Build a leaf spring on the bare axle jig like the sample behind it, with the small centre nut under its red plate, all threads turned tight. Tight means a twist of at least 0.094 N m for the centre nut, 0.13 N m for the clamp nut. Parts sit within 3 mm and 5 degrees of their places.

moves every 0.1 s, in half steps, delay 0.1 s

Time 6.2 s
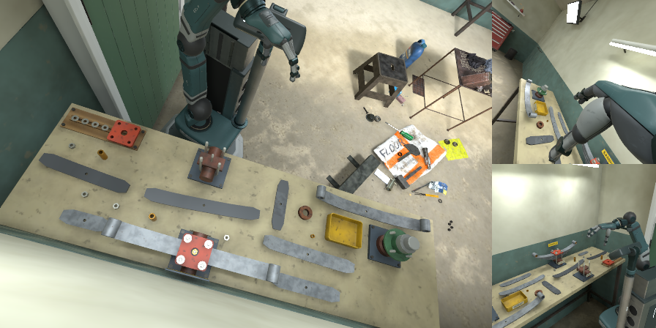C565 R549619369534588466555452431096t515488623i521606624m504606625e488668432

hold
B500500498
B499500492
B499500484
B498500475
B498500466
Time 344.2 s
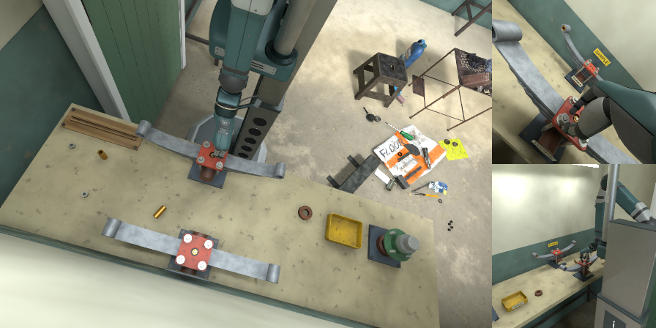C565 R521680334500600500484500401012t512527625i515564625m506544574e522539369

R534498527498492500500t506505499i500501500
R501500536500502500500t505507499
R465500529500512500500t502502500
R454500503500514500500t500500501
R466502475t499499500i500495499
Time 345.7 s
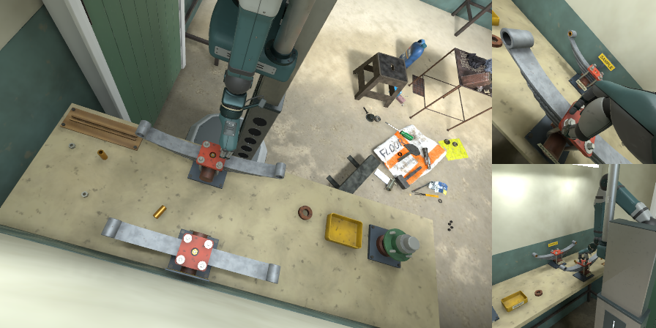C565 R525680334500600500488500401013t513526625i516565625m506544574e525539368

R465500531500512500500t501502499
R452500503500514500500t499500500
R466502475i500494499
R499500462500498500500t499499500
R535500471500490500500i500499500
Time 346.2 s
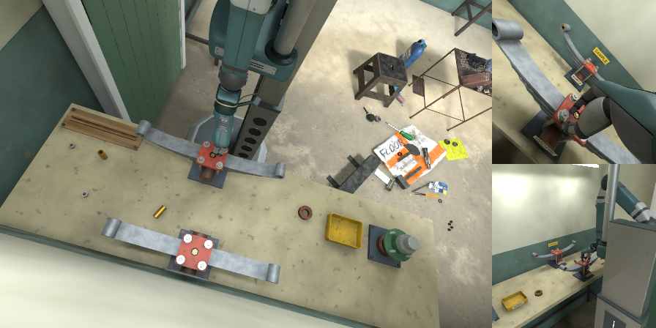C565 R519680335500600500482500402010t516530624i516565625m506544574e522539369

R546498499500488500500
R534498527498492500500t507505500
R503500538500502500500t505507499
R465502531500512500500t501502500
R452500499500514500500
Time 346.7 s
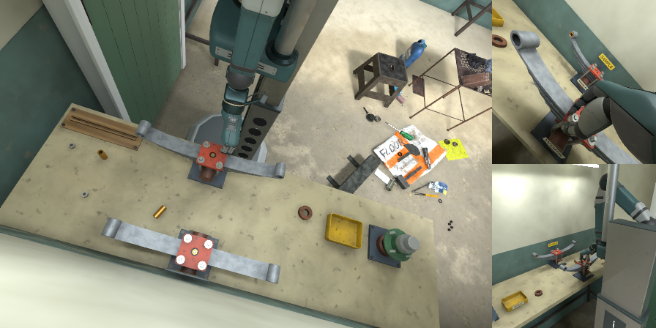C565 R525680338500600500486500401011t516530624i516567626m506544574e525539368

R463500467
R497500452500498500500i499496499
R533500465500488500500
R546498501500486500500
R537500543t510507500
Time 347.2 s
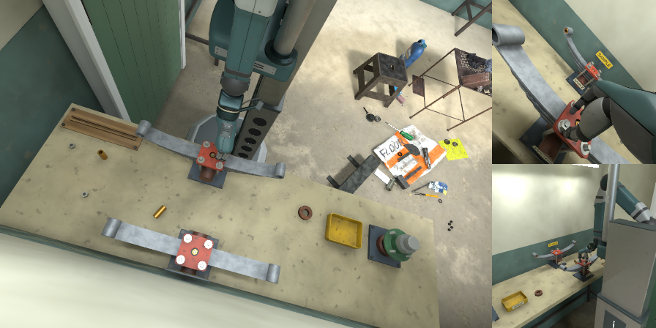C565 R523680332500600501487501401018t505521625i515564625m506544574e523540368

R507500556498502500500t510511499
R467500541500512500500t503504499
R452500499500514500500t500501500i500499500
R459502455t498499500i500491499
R491500438500498500500i501492498
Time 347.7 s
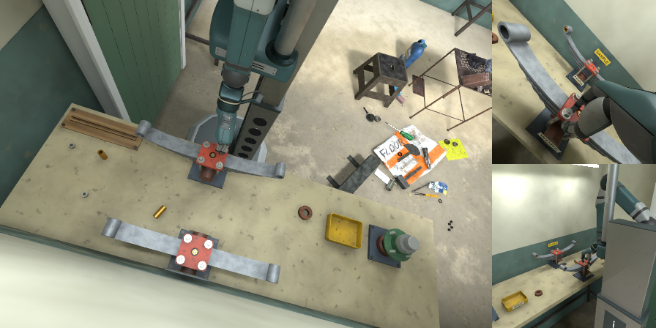C565 R520680338500600500482500402011t516530624i515567626m506544574e522539369

R531500455500490500500t499499500i500498499
R548498503500488500500
R541498555500492500500t512508500i500501501
R511498572500502500500t517510501
R469500551500512500500t508506499
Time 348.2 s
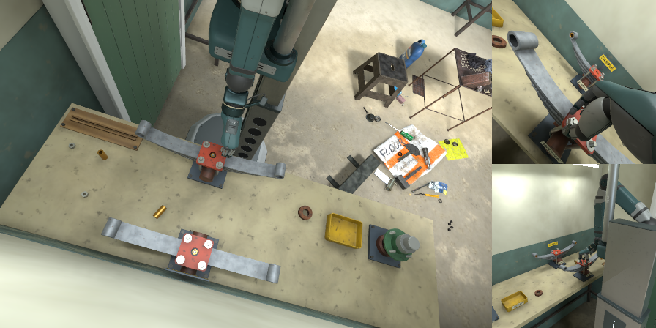C565 R526680338500600500489500401012t513527625i515564625m506544574e526539368

R450502511500514500500t501501500
R460504483t499499500i499489498
R486500474t498498500i500486497
R514498478500496500500
R522500490500494500500i499500500
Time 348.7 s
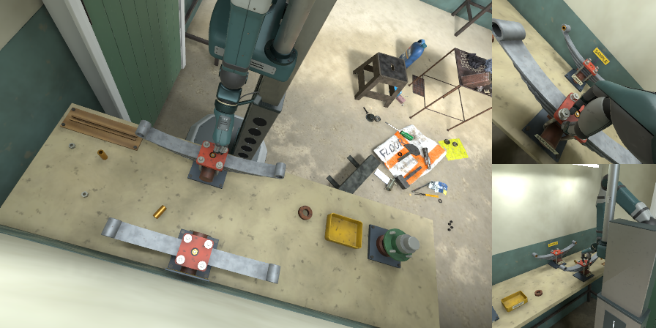C565 R520680337500600500482500402009t516529624i516562625m506544574e522539369

R512500496
Ri500503501
Ri500501500
hold
hold
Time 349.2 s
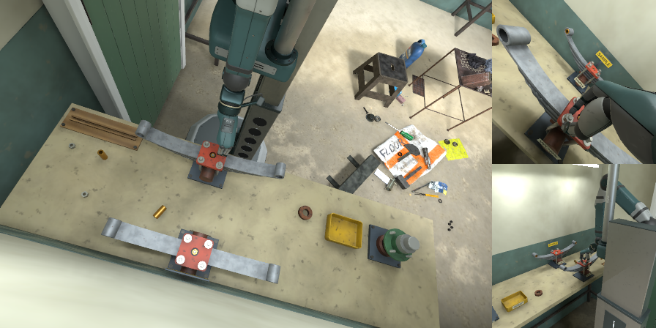C565 R522680336500600500485500401010t515529624i515564625m506544574e524539368

hold
R486500504500504500500
R474500502500508500500
R472500487
R483500468
R513500464500494500500
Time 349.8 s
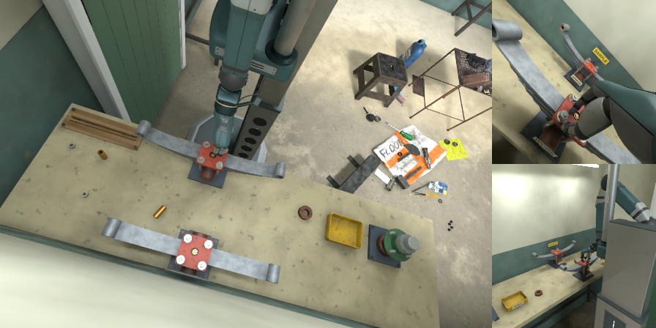C565 R519680335500600500481500402010t515529624i515564625m506544574e521539369

R544500479500488500500
R552500527500486500500
R543500569t513502501
R507502574502504500500t518499503
R471502537500514500500t513500501
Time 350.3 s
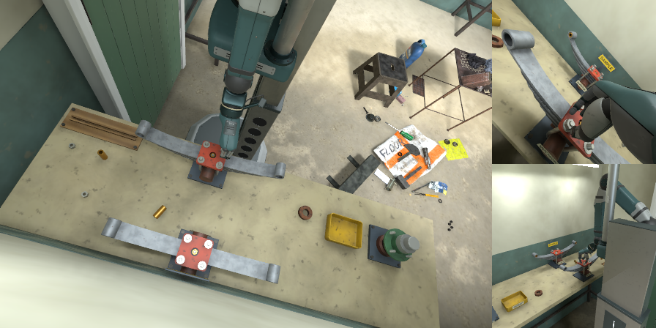C565 R525680337500600500489500401009t506530623i515564625m506544574e526539369

R454502473t502500500
R461502429t499500500i497494499
R493502440500498500500i497495499
R534498479498490500500i499499500
R537498533t501514498
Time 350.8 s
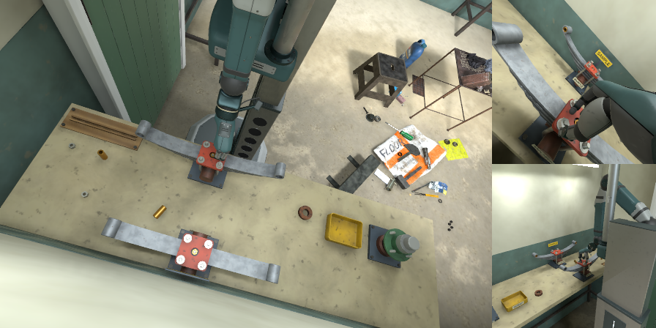C565 R521680332500600501485501401022t514517626i515564625m506544574e524540368

R509498570498500500500t505517498i500501500
R471500563500510500500t502507499
R450500523500516500500t501500500
R454502491i497491498
R470502475i498486498
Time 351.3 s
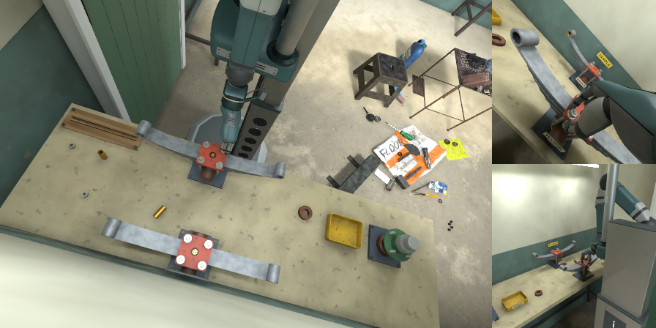C565 R523680340499600499484499401013t515531624i517576627m506544574e523539369

R504500476500498500500t500499500i500492498
R526498486500492500500i500499500
R520500494
Ri500502501
R500500500500500500500
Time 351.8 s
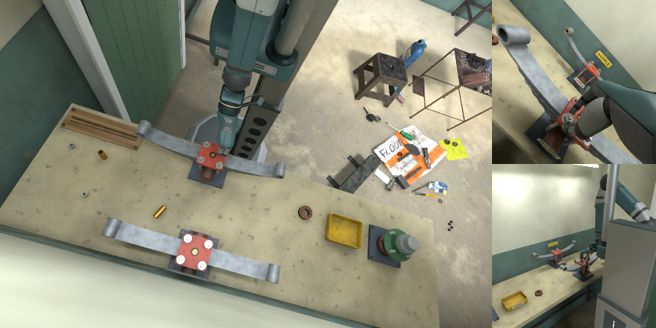C565 R522680336500600500485500401009t515530624i515564625m506544574e523539368

hold
hold
hold
hold
R486498502500504500500
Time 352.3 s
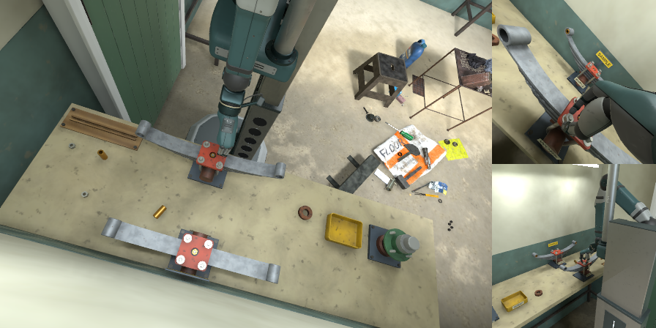C565 R522680336500600500485500401010t515529624i515565626m506544574e524539368

R474498502500508500500
R472500487
R483500468
R513500466500494500500
R544500479500488500500
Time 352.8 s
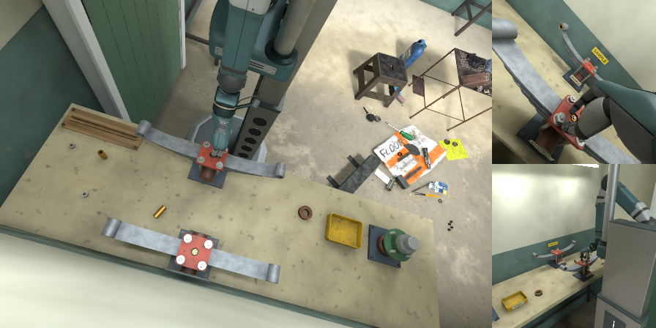C565 R518680333500600500481500402010t515529624i515565626m506544574e521539369

R552500525500486500500
R545500565t513504501
R507500568500504500500t517506502
R465500537500514500500t506502500
R454502473t501500500
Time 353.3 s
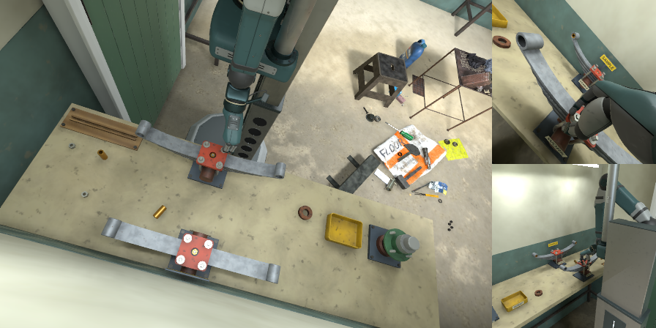C565 R526680340500600500488500401010t515529624i516565626m506544574e525539368

R461502427t499499500i497497499
R487500436500498500500i496502500
R528498478498490500500i498500500
R535498533t500514498
R511500570500500500500t504517498
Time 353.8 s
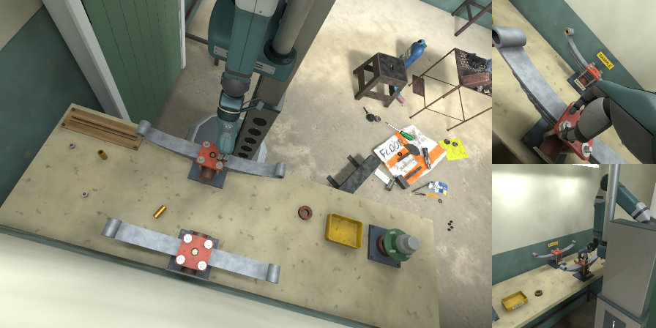C565 R524680332500600500487500401022t511517626i516564626m506544574e525540368

R471500561500510500500t501508499
R448500523500516500500t500501500
R454502493t500498500i497492498
R466502475502506500500i496487497
R500500476500498500500t500498500i500490497
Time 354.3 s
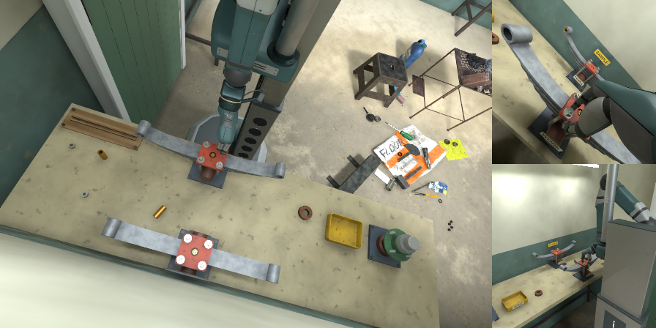C565 R521680339500600500482500402011t515531624i515571627m506544574e522539369

R526500486500494500500i500498499
R520500494500494500500i500502500
Ri500502501
hold
hold
